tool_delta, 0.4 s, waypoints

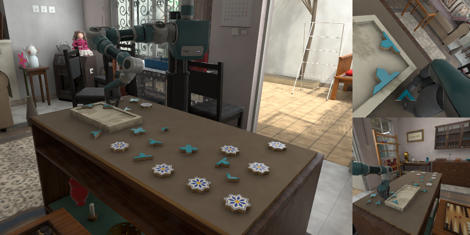R -288 379 1221, 0 100 0, -93 0 36, 7, tips 14 31 124, 15 63 126, 7 43 74, -10 40 66, -22 40 59. Base. Camera 1229, 1 33 94, 100 -3 0

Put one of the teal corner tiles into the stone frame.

R500500500500500500493t500507500i500491500m500500500r500500500l500500500 B500500500
